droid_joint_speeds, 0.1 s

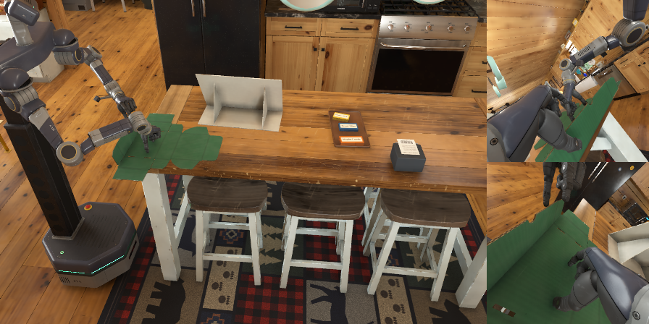R joints 25 53 -65 71 78 -76 -57, 504 -27 17, 0 0 -100, 0 100 0, 48, tips 16 3 124, 15 89 125, 6 43 68, -10 41 61, -21 40 55. L joints 93 61 -134 120 25 9 15, 378 78 88, 47 -53 -70, -46 53 -71, 55, tips 12 2 124, 15 -93 125, 6 -44 74, -10 -41 66, -22 -39 60. Torso joints 656. Base. Camera 1146 -1554 1170, -10 78 -62, 99 11 -2

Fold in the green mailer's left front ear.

[-0.01, 0.00, 0.00, -0.01, 0.00, 0.00, -0.01, 0.52, 0.000, 0.000, 0.000, 0.001, 0.009, 0.000, 0.001, 0.000, 0.010, 0.000, 0.000, 0.000, -0.002, -0.001, 0.010, 0.51, -0.02, -0.19, 0.05, -0.05, 0.12, -0.10, 0.44, 0.000, 0.000, 0.000, 0.000, 0.000, 0.000, 0.000, 0.000, 0.000, 0.000, 0.000, 0.000, 0.000, 0.000, 0.000, 0.000, 0.000, 0.000, 0.00]
